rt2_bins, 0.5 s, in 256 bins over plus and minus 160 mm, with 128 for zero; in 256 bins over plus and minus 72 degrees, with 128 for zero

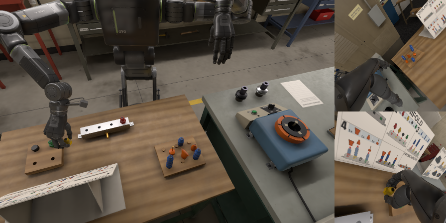R 553 -263 926, 1 0 -100, 97 -24 1, 20, tips 15 28 124, 24 63 125, 7 64 125, -10 42 56, -22 42 51. L 335 351 1223, 0 0 -100, -100 0 0, 96, tips 15 12 123, 21 -106 124, 4 -106 125, -13 -107 122, -28 -104 102. Base. Camera 967 97 1640, -62 9 -78, 7 100 6

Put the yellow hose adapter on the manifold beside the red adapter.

0 99 168 128 127 128 164 241 128 129 128 128 128 128 128 128 128 128 128 128 128 128 128 128 128 128 128 128 128 0 128 128 128 128 128 128 128 128 128 128 128 128 128 128 128 128 128 128
